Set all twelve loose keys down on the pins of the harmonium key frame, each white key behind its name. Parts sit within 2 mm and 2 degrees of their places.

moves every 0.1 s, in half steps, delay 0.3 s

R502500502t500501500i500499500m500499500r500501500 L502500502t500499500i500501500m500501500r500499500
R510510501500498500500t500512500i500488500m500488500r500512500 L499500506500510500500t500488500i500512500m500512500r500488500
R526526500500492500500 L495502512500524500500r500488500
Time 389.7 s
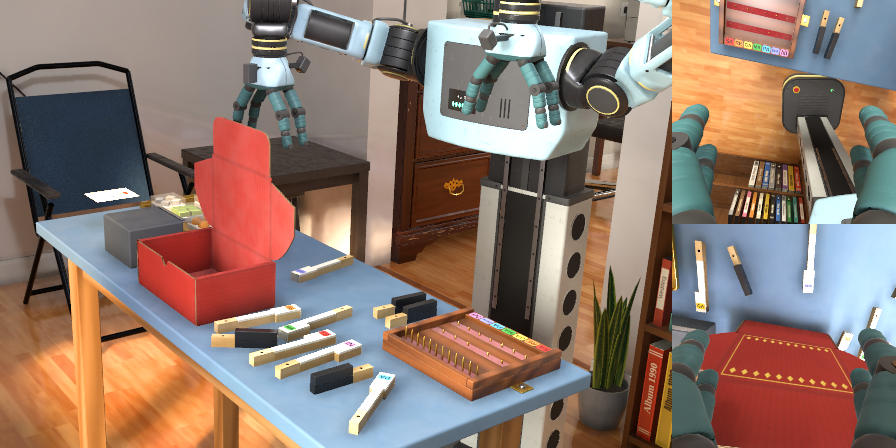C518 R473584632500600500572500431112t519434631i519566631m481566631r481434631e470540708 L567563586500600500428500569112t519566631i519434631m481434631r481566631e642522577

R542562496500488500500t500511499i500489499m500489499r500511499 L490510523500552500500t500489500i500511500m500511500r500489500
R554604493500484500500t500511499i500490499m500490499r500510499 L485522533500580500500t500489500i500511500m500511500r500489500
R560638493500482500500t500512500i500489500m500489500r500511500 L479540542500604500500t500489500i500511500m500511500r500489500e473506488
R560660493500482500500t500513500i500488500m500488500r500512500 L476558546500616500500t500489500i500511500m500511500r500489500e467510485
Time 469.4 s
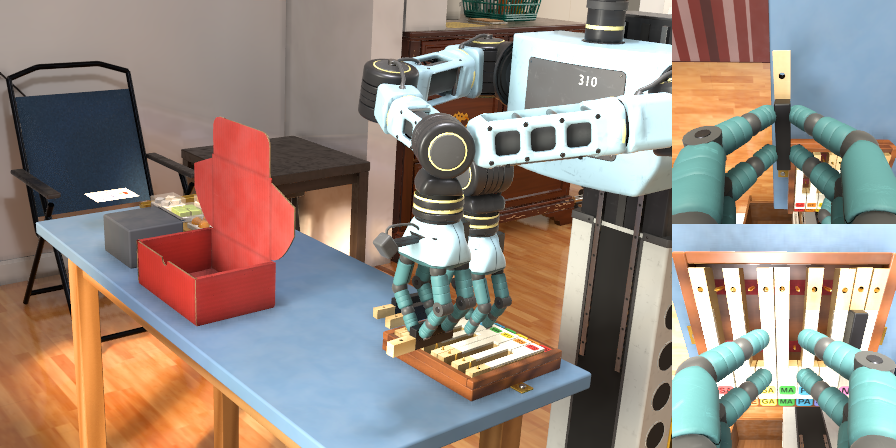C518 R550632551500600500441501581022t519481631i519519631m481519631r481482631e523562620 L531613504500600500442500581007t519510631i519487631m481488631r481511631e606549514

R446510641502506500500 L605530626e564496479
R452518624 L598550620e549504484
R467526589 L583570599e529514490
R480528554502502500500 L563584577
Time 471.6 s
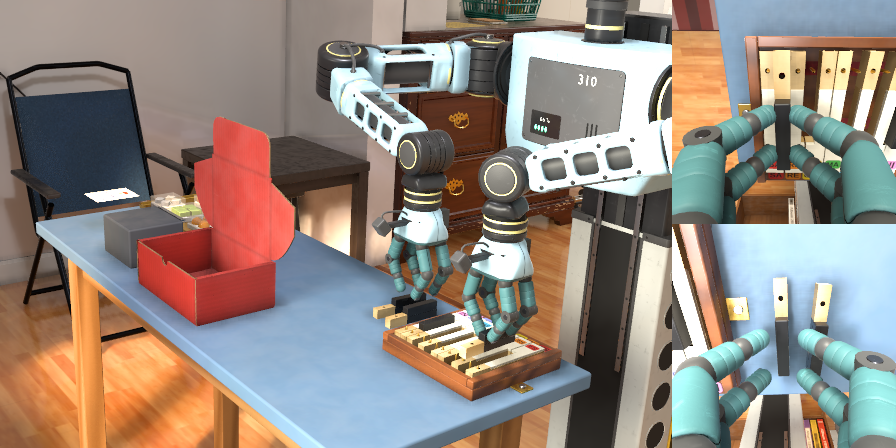C518 R536636587500600500444500583020t519482631i519518630m481518630r481482630e505560654 L559630537501600501442500582007t519510631i519487631m481488631r481511631e624551507

R502522502 L502520502500502500500
Rt500502501i500504502m500505502r500496502 L502520502498500504500
Rt500502499i500498499m500498499r500502499 L502522502497500506500t500491496i500515493m500514493r500487494
Rt500506497i500489496m500490496r500510496 L502522504495500508500t500497499i500505498m500505498r500496498
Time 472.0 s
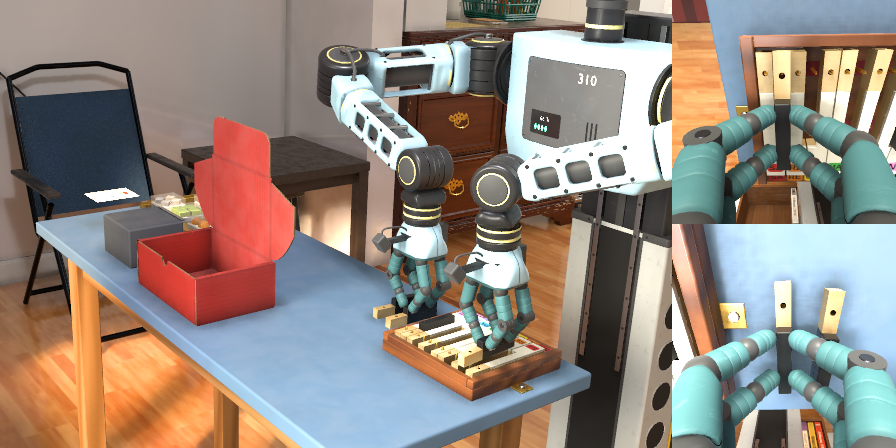C518 R536642586500600500443500582010t519487631i519512630m481512630r481488630e505562652 L558633537505600504444500583007t519510631i519487631m481488631r481511631e622552507

Rt500510495i500481491m500483492r500517492 L502520504495502508500t500501500i500499500m500499500r500501500
Rt500511495i500481491m500482492r500518492 Lt500503500i500497500m500497500r500503500
Lt500504500i500496500m500496500r500504500
L502502502
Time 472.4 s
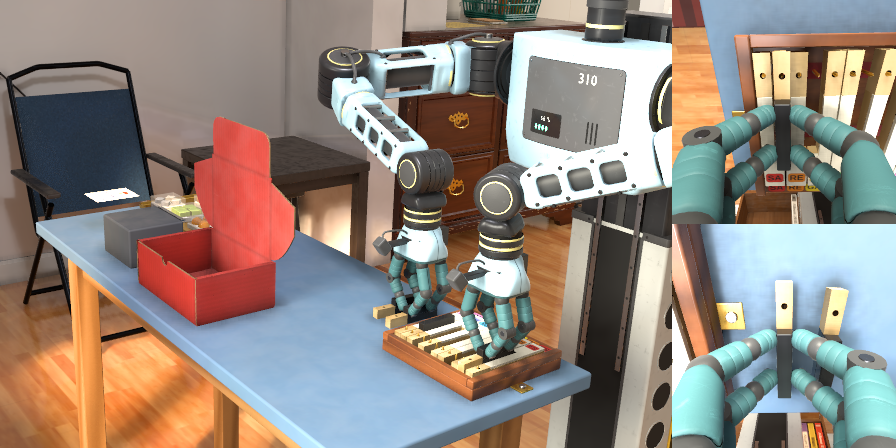C518 R536643587500600500443500582009t519488630i519512630m481512630r481488630e506562652 L558636537502600502444500583008t519511631i519487631m481488631r481512631e622554507

L502500502t500503500i500499500m500499500r500501500
Lt500502500m500499500r500501500
hold
R500496502 Lt500501500
R500478502 L502498500
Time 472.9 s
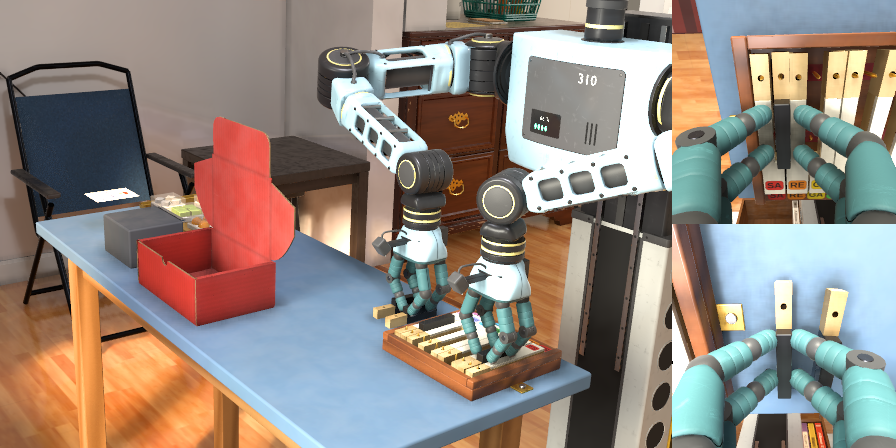C518 R536643587500600500443500582007t519489630i519512630m481512630r481489630e506562652 L559638537500600501445500583017t519516631i519483631m481484631r481516631e623554507

R502458496 L502494500
R510432473 L504480500
R519420440 L508466495t500502500i500498500m500498500r500503500
R528426401500498500500 L530460475
R535444373 L556466453r500502500
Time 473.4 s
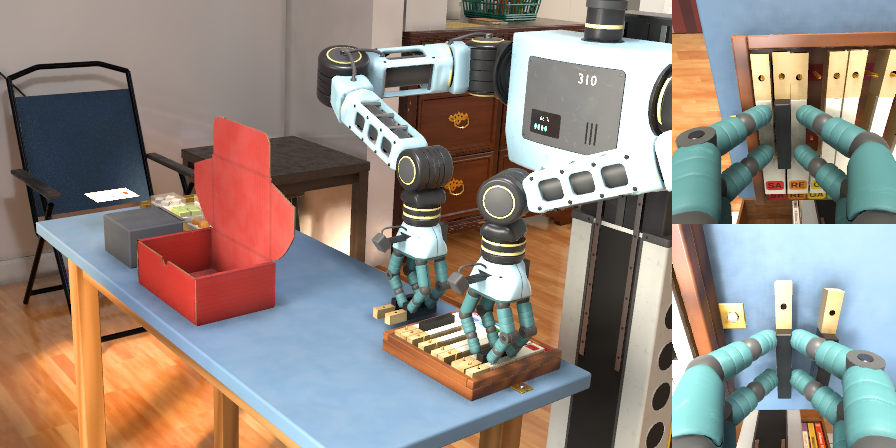C518 R536640586500600500443500582007t519489630i519512630m481512630r481489630e505561652 L559638537500600501445500583018t519517631i519483631m481483631r481517631e623554507

R539468364500498500500 L579480435
R540488374 L586494431
R530506407 L573502442
R519518444 L553504459
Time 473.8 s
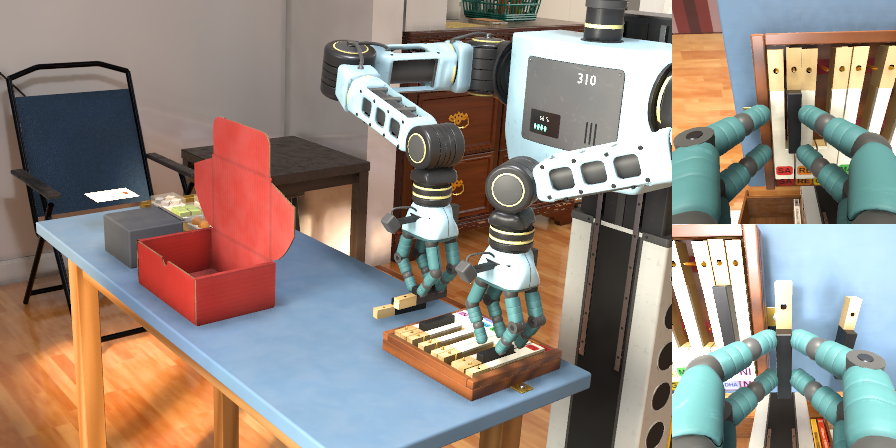C518 R539630574500600500443500582007t519489630i519512630m481512630r481489630e509558642 L562633534500600500445500583021t519519631i519481631m481482631r481519631e629552505

R508518475i500481491m500484493r500516493 L530504479498498498500
hold
hold
hold
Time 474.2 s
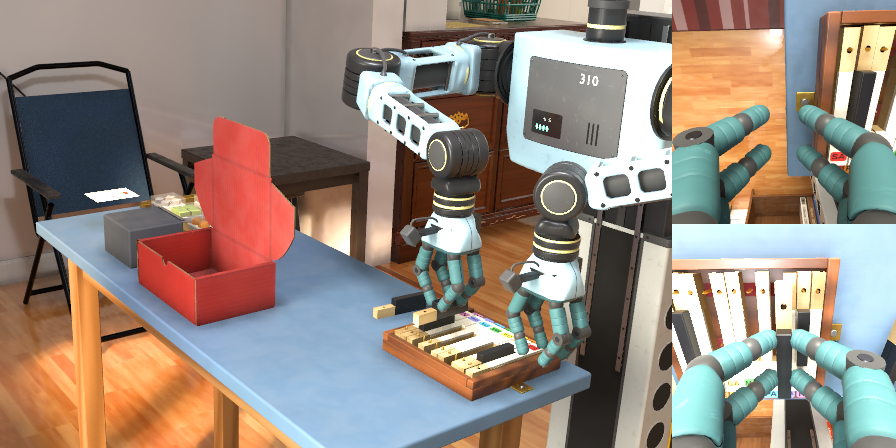C518 R544629557500600501442499582007t519489630i519512630m481512630r481489630e517559627 L574632524499600501445499583022t519519631i519481631m481481631r481519631e644553504

hold
hold
R496502500504500496500 L500498502
R492506501505502492500
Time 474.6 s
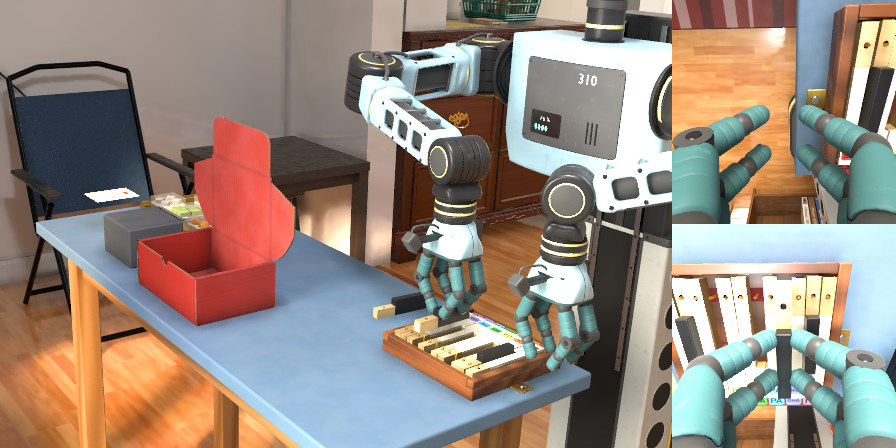C518 R544630556500600500442500582007t519489630i519512630m481512630r481489630e518560626 L575633523500600500444500583022t519519631i519481631m481481631r481519631e645554504

R494512501505502492500
R496516500
R498520502502500498500
R500520502t500508497i500485493m500488495r500512495 L500498502
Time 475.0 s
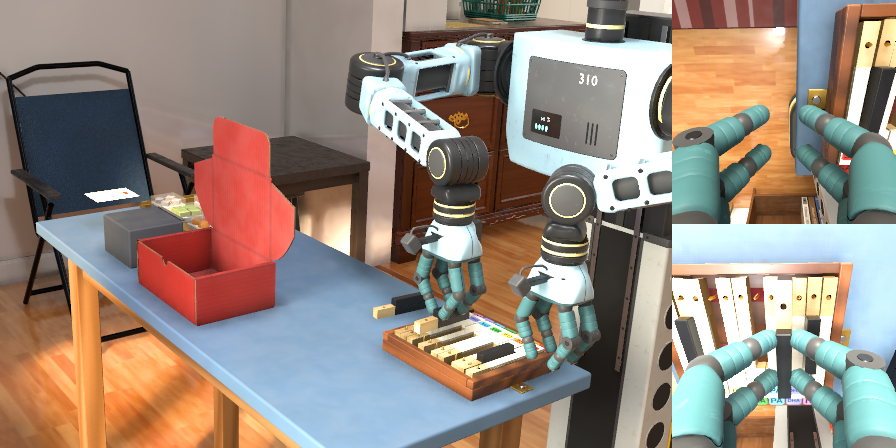C518 R544631556502600501442500582007t519489630i519512630m481512630r481488630e518561626 L575633523500600500444500583022t519519631i519481631m481481631r481519631e645554504

R502520504497498506500t500503499i500495498m500496499r500504499
R504518504493498511500t500499500i500501500m500501500r500499500
Rt500497500i500503500m500503500r500497500
hold
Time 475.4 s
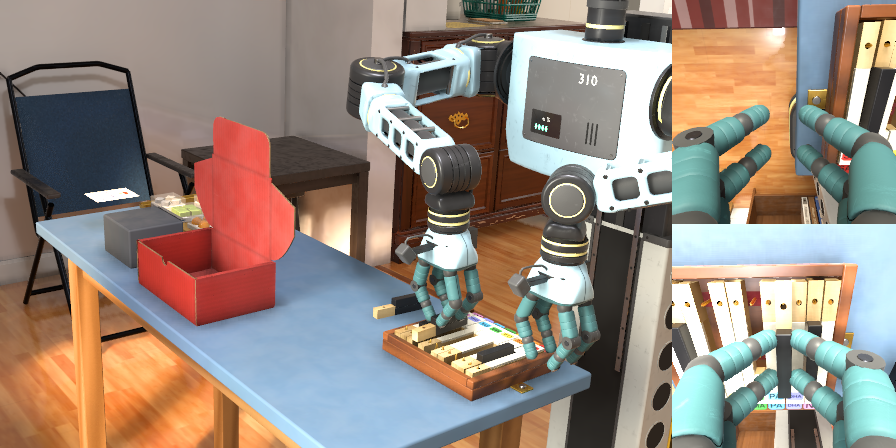C518 R543634556504600503443500582007t519488630i519512630m481512630r481488630e518563626 L575633523500600500444500583022t519519631i519481631m481481631r481519631e645554504

hold
R500494504i500501500r500499500 L500498504
R499478506500502500500t500499500i500502500m500501500r500498500 L495496514
R493460515500508500500t500496501i500504501m500504501r500496501 L484490529500502500500e472486500
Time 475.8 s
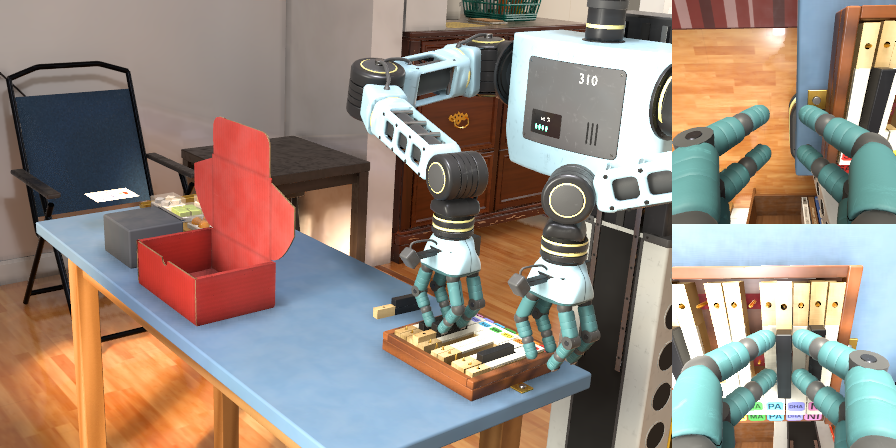C518 R544636556500600500442500581013t519486630i519514630m481514630r481486631e518563626 L575633523500600500444500583022t519519631i519481631m481481631r481519631e645554504

R468450545500532500500 L469484557
R438450579500560500500 L453478582
R411460614500586500500e435464616 L440476603500502500500
R395468635500602500500i500501500r500499500 L433476616500504500500
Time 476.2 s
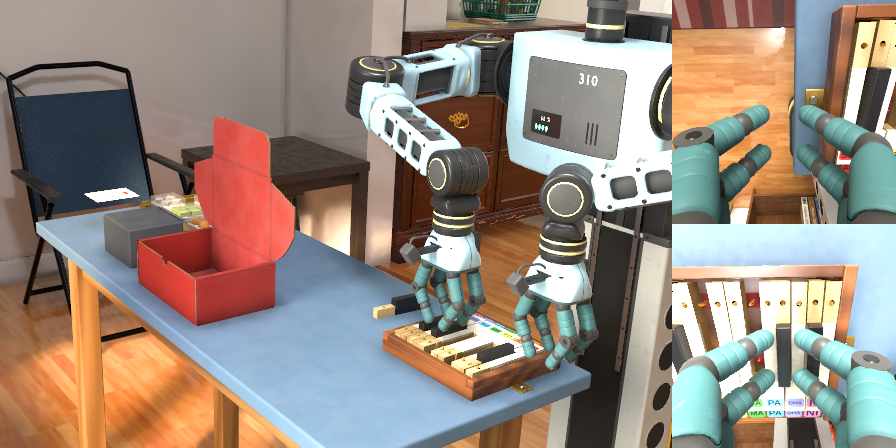C518 R543634556500600500443500582017t519484631i519516630m481516630r481484631e518562626 L574632524500600500444500583022t519519631i519481631m481481631r481519631e644553504

R388478646500610500500 L432480622
R388484650500614500500 L430484624
R386490650502616500500 L430488624500502502500
R386494650502616500500 L430490624500504502500
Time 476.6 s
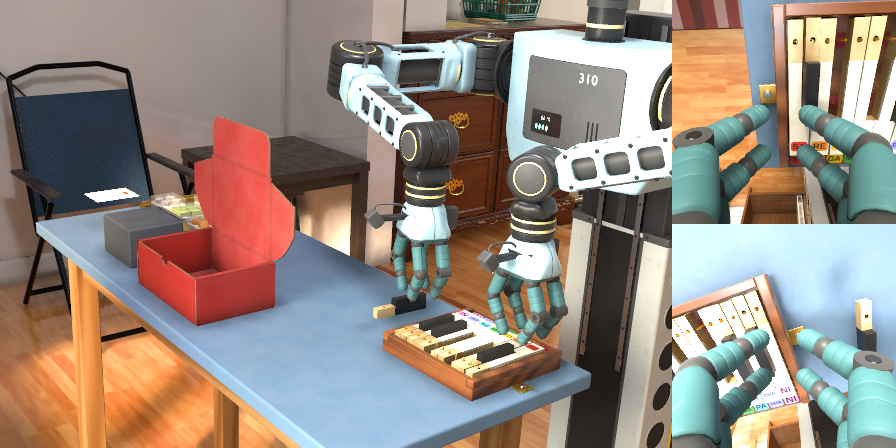C518 R532627570499600500477500597021t519481631i519518631m481518631r481482631e509556642 L566629537500600500445501584022t519519631i519481631m481481631r481519631e631550505

R386498650502616498500 L430492626
R386500652502616500500 L430496624
R386502652502616500500 L432502624502504502500e392510581
R386504652502616500500e539502627 L432506622
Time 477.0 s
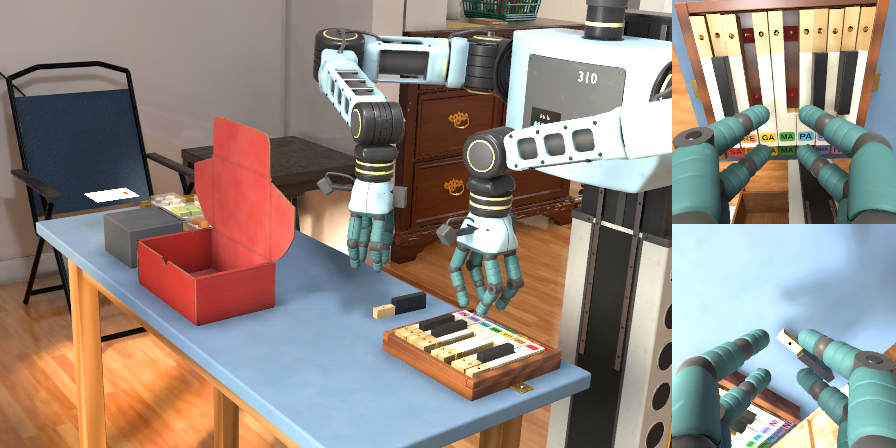C518 R514625593500600499537501593022t519481631i519519631m481519631r481481631e504555667 L555627556501600499447501585022t519519631i519481631m481481631r481519631e612549511

R384506650502616500500 L434512620
R384508650502616500500 L435518614500502502500
R386512650502616500500 L444528599500502502500
R388518648502616502500 L456534578
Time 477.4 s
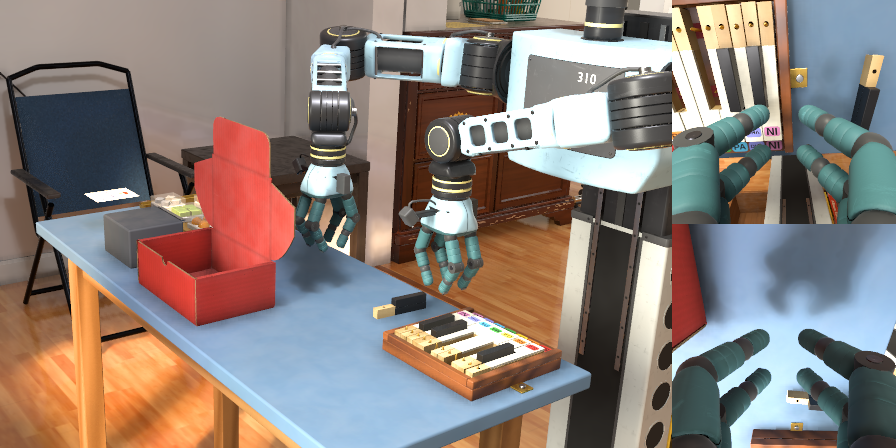C518 R497625616500600499584500555022t519481631i519519631m481519631r481481631e507556690 L544627575501600499448501586022t519519631i519481631m481481631r481519631e595550523

R395526639502608502500 L472536551
R408534624502596502500 L486532525
R433540592502570502500 L497522508
R459540558502544502500
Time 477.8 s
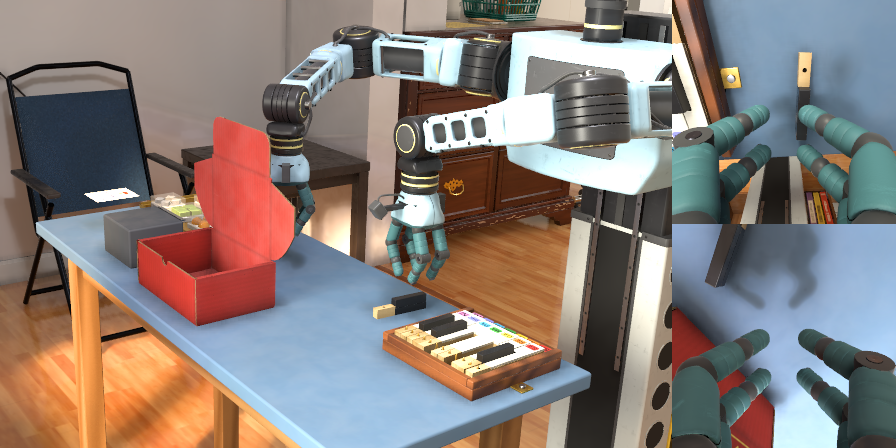C518 R479627638501600499600499496022t519481631i519519631m481519631r481481631e514557705 L534631592501600499449501586022t519519631i519481631m481481631r481519631e583554537

R480530530
hold
hold
L502500500
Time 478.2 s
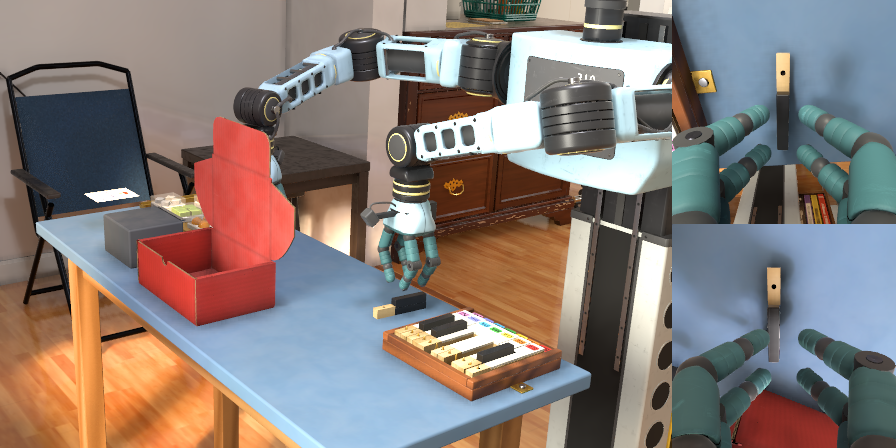C518 R466633654500600499589499455022t519481631i519519631m481519631r481481631e517559709 L532635595500600499449501586022t519519631i519481631m481481631r481519631e581557541

hold
hold
hold
hold
R504498498 L504498498
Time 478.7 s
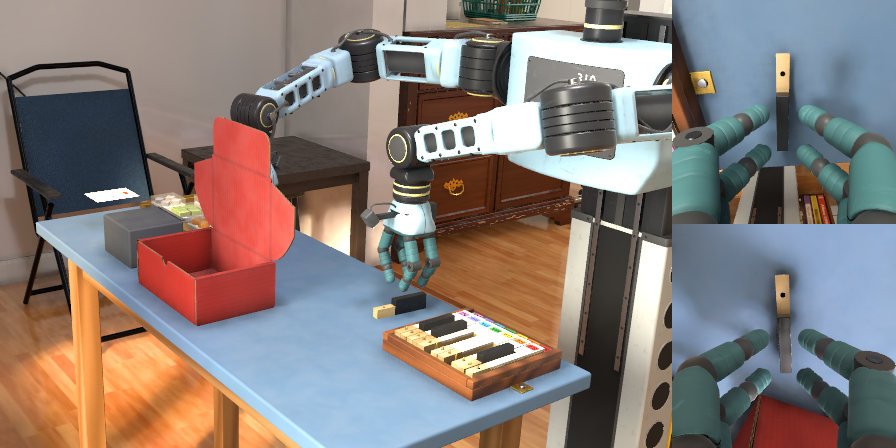C518 R465635656500600500588500452022t519481631i519519631m481519631r481481631e517559709 L532635595500600500449500586022t519519631i519481631m481481631r481519631e581557541

R504496496
L504500498
L504500498
hold
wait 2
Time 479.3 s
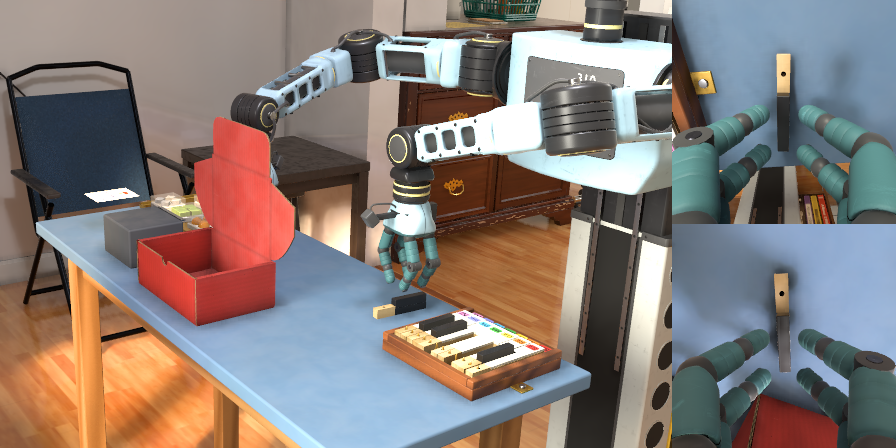C518 R465635656500600500588500452022t519481631i519519631m481519631r481481631e517559709 L532635595500600500449500586022t519519631i519481631m481481631r481519631e581557540

R502512500500498500500 L506512501
R502526502500494500500 L510526503
R502538502 L510538503
R502542500t500505500i500495500m500495500r500506500 L508540501t500495500i500505500m500504500r500496500
R504534500 L504532502
R504522500t500506500i500495500m500495500r500506500 L504522502t500495500i500505500m500504500r500496500
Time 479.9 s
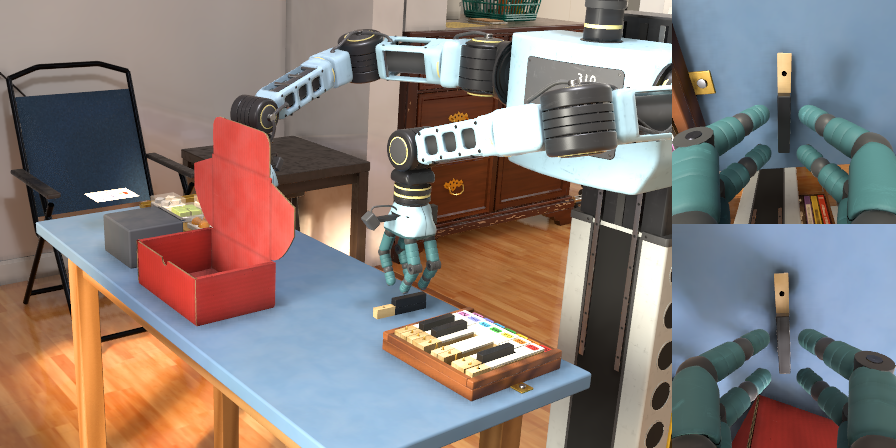C518 R465636656500600500588500453022t519481631i519519631m481519631r481481631e517559708 L533637595500600500449500586022t519519631i519481631m481481631r481519631e581558540

Rt500506500i500495500m500495500r500506500 Lt500495500i500505500m500504500r500496500
Rt500506500i500495500m500495500r500506500 Lt500495500i500505500m500504500r500496500
Rt500503499i500496499m500496499r500504499 L502500500t500499500i500501500m500504500r500496500
Rt500507496i500489495m500489495r500511495 Lt500498499i500502499m500501500r500499500
